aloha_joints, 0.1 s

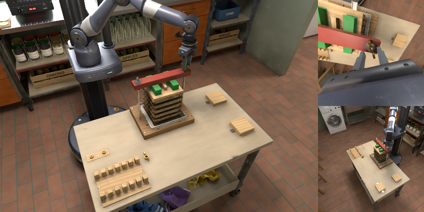R joints -47 52 50 0 78 16, 464 433 344, 0 0 -100, -51 86 0, 36. Torso joints 583. Base. Camera 1335 -139 1055, -64 31 -70, 42 91 1
[-0.820, 0.903, 0.876, -0.001, 1.358, 0.287, 0.33, 0.583, 0.000, 0.000, 0.000]

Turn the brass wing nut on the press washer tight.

[-0.830, 0.897, 0.911, -0.001, 1.331, 0.392, 0.33, 0.583, 0.000, 0.000, 0.000]
